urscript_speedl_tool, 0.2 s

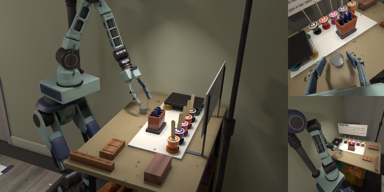R 9 682 1475, 47 77 -43, -68 0 -74, 80. Base. Camera 775, 1 41 91, 100 -2 0

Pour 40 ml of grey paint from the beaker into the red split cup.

speedl(in_tool([-0.071, 0.000, 0.086, 0.00, 0.00, 0.00]), a=5)
rq_move(107)
set_base([0.000, 0.000, 0.00])
